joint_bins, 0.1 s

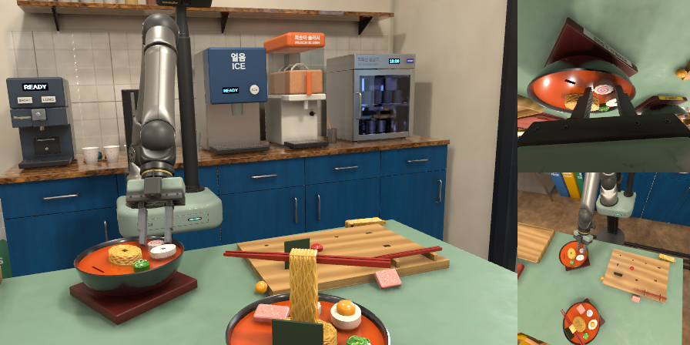R joints -19 22 -24 120 8 6 8, 586 -41 949, 54 -14 -83, 28 96 1, 37. Torso joints 499. Base. Camera 1393 -101 1224, -93 32 -19, 33 94 -3

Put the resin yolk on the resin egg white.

121 122 121 132 126 131 130 86 128 128 128 128
